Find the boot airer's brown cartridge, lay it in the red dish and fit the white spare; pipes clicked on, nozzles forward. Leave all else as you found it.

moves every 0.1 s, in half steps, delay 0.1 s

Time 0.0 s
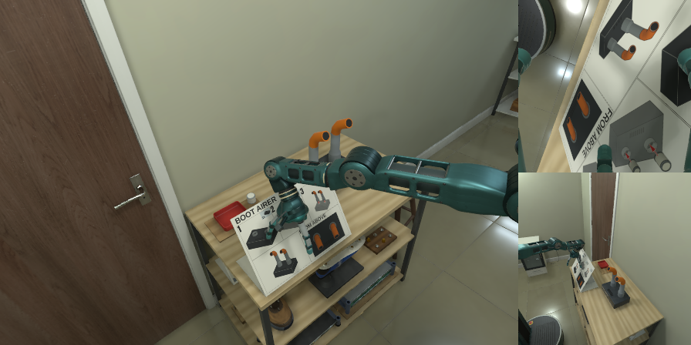C538 R504709429500600500450500587148t500416653i573542653m427542653e548631411

hold
R492492492501504499500t500506500i495497500m505497500
R477480477507510496500t500512500i490494500m510494500
R470466467511518492500t500511500i490494500m510494500
R472454466511528489500t500509500i491495500m509495500
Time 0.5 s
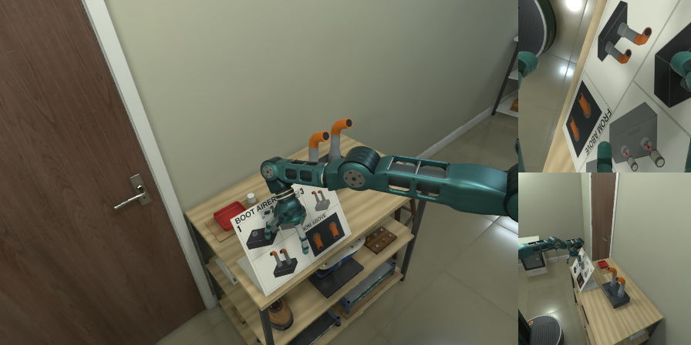C538 R501706427502600503455498589134t500425653i565538653m435538653e547630409

R482446473514536486500t500506500i491495500m509495500
R493440484514542483500t500505500i491495500m509495500
R506436500513550482500t500505500i491495500m509495500
R518436516511556480500t500507500i491495500m509495500
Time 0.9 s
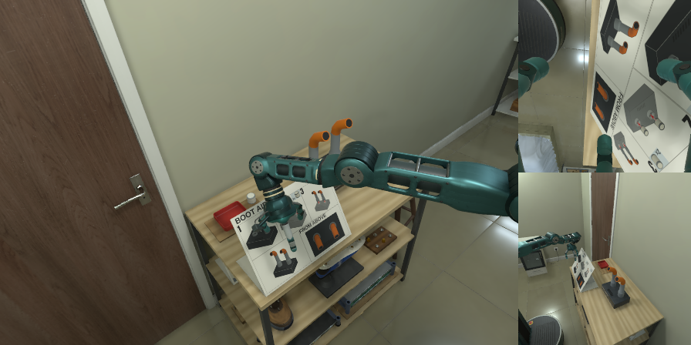C538 R499692422519598511487491599110t500434653i553531653m447531653e543620404

R531438534510560479500t500508500i491495500m509495500
R541442547508562480500t500508500i490494500m510494500
R551446559506562483500t500508500i496498500m504498500
R562450571503560483500t500508500i496498500m504498500
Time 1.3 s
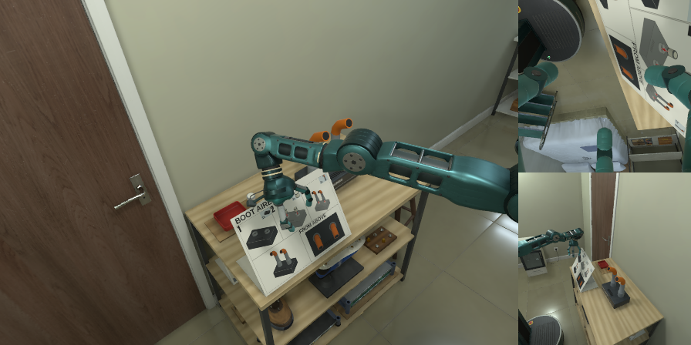C538 R508679431537593504531483594088t500443653i543525653m457525653e547614410

R571458579503556486500t500508500i497498500m503498500
R574466582503552489500t500503500i499499500m501499500
R574470582501546493500t500508499i485491497m515491497
R572478578500540494500t500502500i499499500m501499500
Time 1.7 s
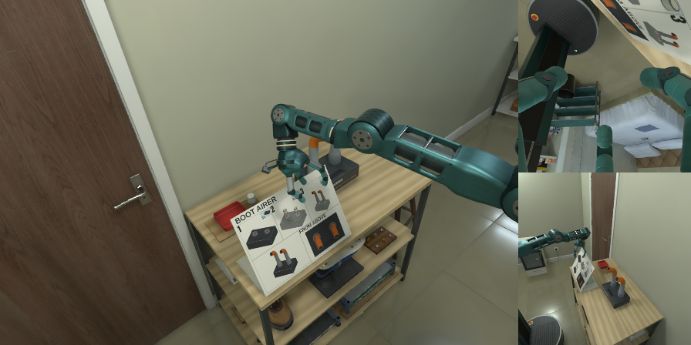C538 R524671449543589489563478574077t500451653i539523653m461523653e558610423

R565482568501532496500t500508499i493496499m507496499
R554488557501524499500t500500501i506503501m494503501
R535492535503514500500t500499500
R513498513501506499500
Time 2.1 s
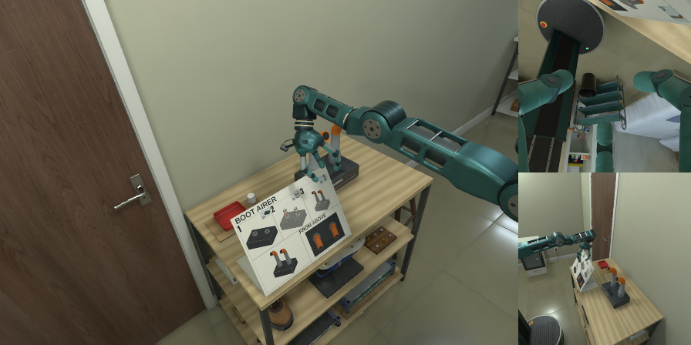C538 R535668461542589481576477561072t500455653i538522652m462522652e566609431

R500498500t500499500
hold
hold
R504500504
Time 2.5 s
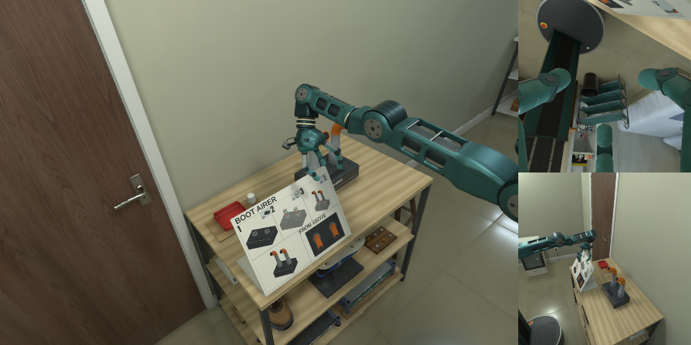C538 R535668461542589481576476560076t500454653i540523653m460523653e566611431

R514500517503508500500
R528500540507520501500
R547498564510532501500
R569498586514542500500
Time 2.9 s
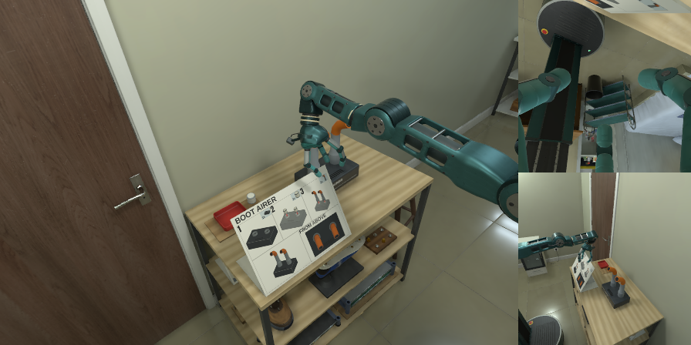C538 R539667467540590480582475551076t500454653i540523653m460523653e569611433

R595498603518552501500e571526548
R617494615520564503500e586528547
R640492615521572501500
R661488613524576501500
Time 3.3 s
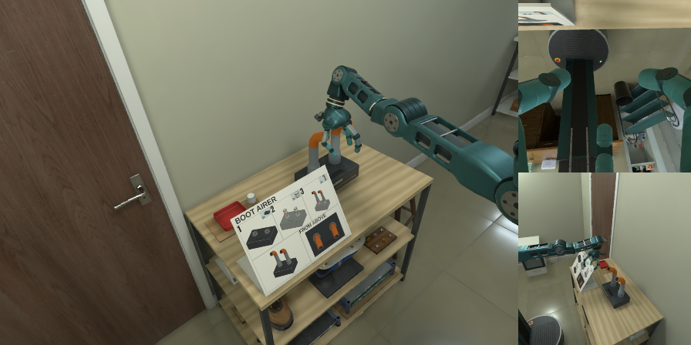C538 R565666493527593477596472500076t500454653i540523653m460523653e590617445

R678490602524578504500
R689486588525580506500
R694484569524578504500
R688482550524572504500
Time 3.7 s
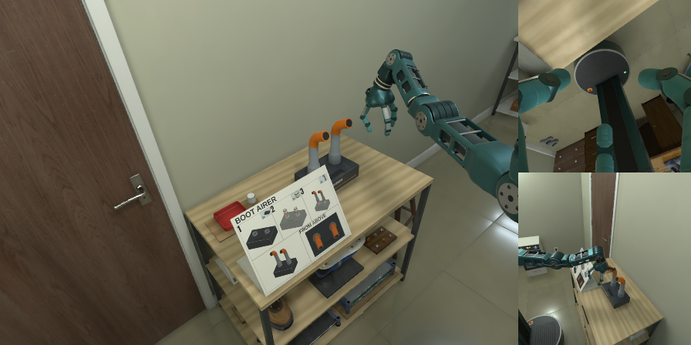C538 R606664513511598482578481441076t500454653i540523653m460523653e616626450

R677480533523566506500
R658482517521558504500
R633482506517548503500
R603486501514538503500
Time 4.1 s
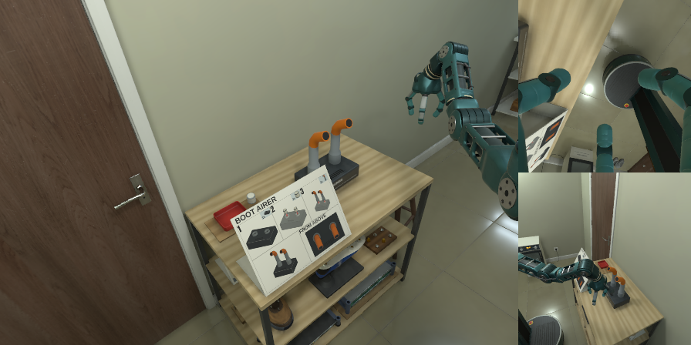C538 R641659518501600495545495411076t500454653i540523653m460523653e636632448

R569490499510526501500
R535496499506514500500
R511498500
hold
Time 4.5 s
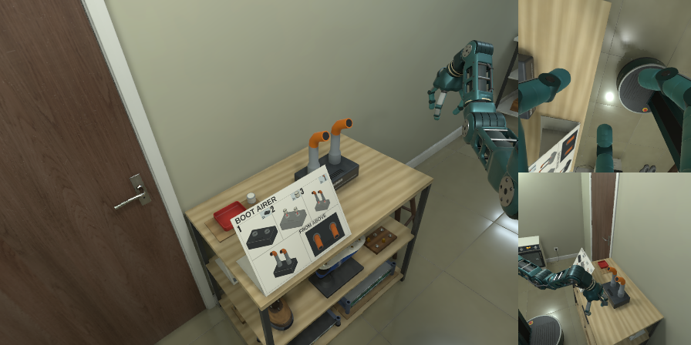C538 R651658518499600500533500405076t500454653i540523653m460523653e642634446

hold
hold
hold
E489502
E465508
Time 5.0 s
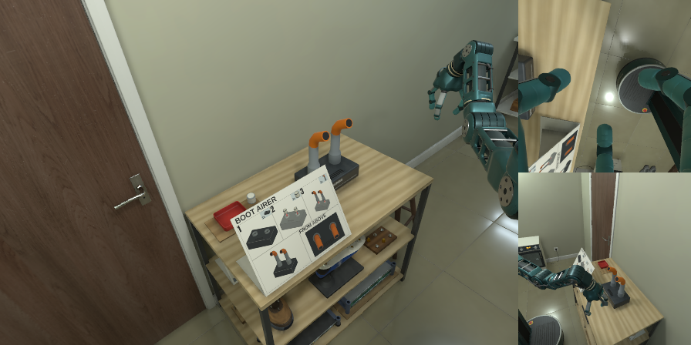C538 R651658518500600500533500406076t500454653i540523653m460523653e642634446

E432516
E400523
E376529
E365531
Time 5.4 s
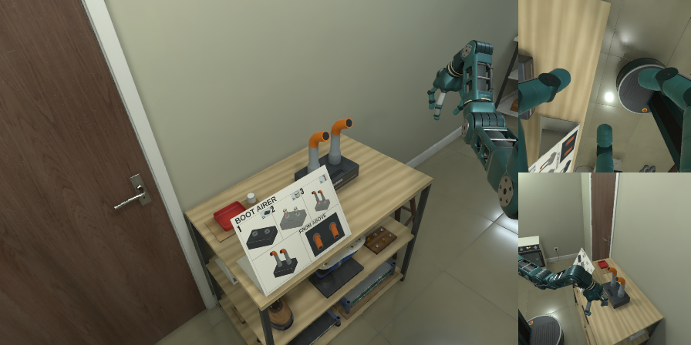C538 R650658518500600500533500406076t500454653i540523653m460523653e642634446

E369530
E387526
E417519
hold
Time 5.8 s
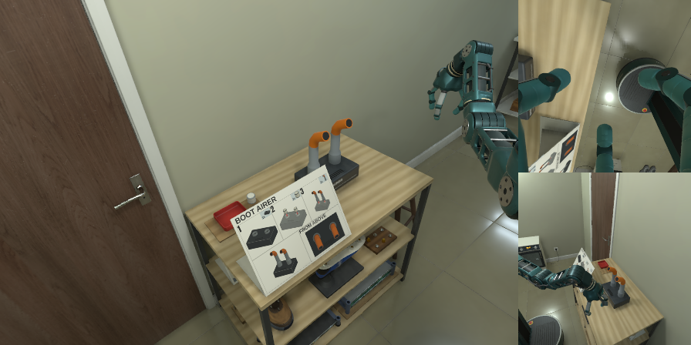C538 R651658518500600500533500406076t500454653i540523653m460523653e642634446

hold
hold
hold
hold
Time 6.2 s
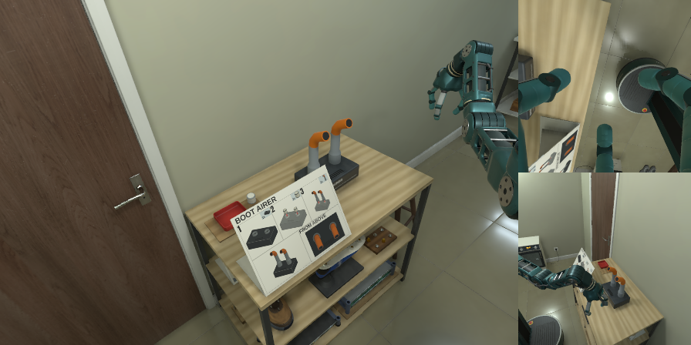C538 R650658518500600500533500406076t500454653i540523653m460523653e642634446

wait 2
B502500501
B509500508
B522500519
B536501530
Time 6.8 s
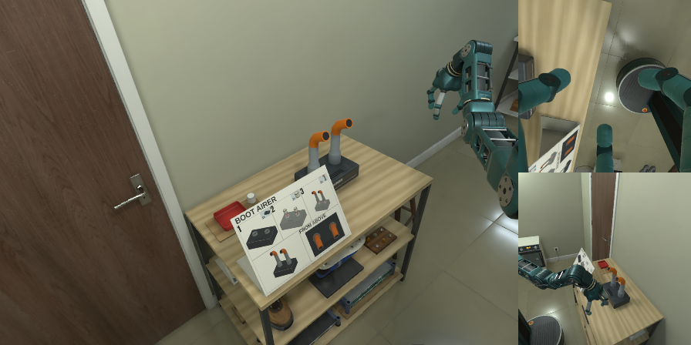C538 R649658519500600500534501406076t500454653i540523653m460523653e640634448

R487506510 B547502539
B555502545
B560503548
B561503550
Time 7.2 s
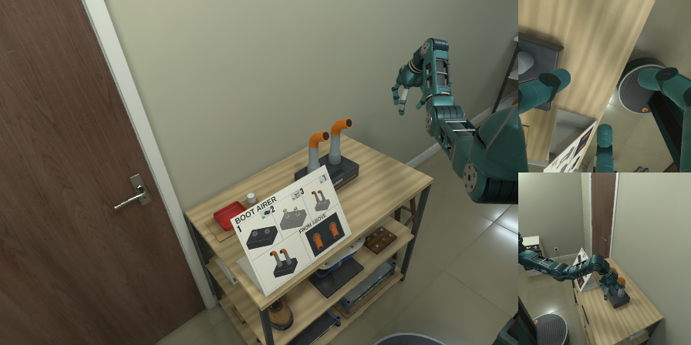C538 R613658540500600500546500411076t500454653i540523653m460523653e610634470

B558502546
B551502540
B542502535
B530501525
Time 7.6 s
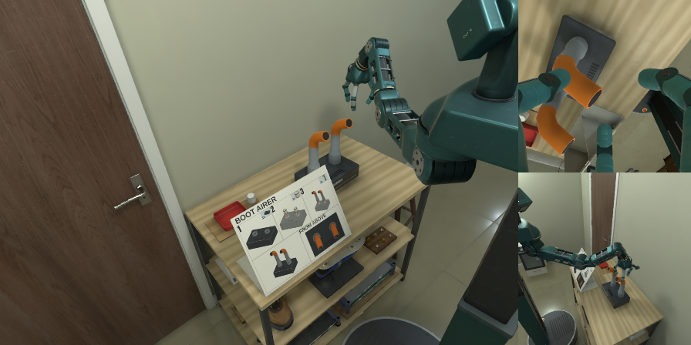C538 R572659556500600500558500418076t500454653i540523653m460523653e582634485

R507496495 B516500511
R511496493
R513494494
hold
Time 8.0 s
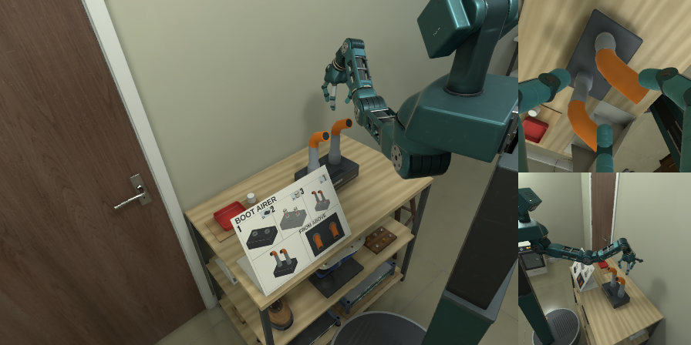C538 R562659559500600500560500420076t500454653i540523653m460523653e577634488

hold
hold
R492520501
R494540497
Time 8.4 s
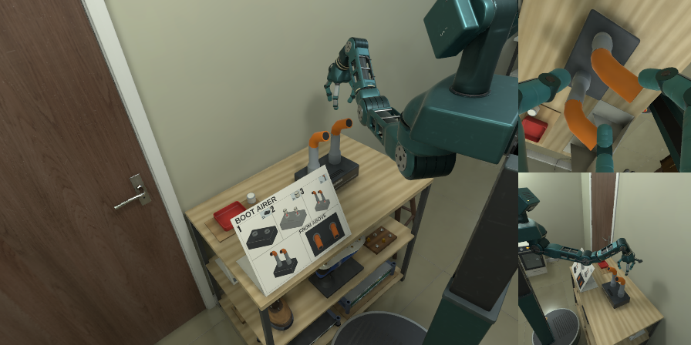C538 R563659559500600500560500420076t500454653i540523653m460523653e577635487

R497560496
R496574498t500503500i497499500m503499500
R496582499500500498500t500504499i495497499m505497499
R496582499t500513497i484491496m516491496
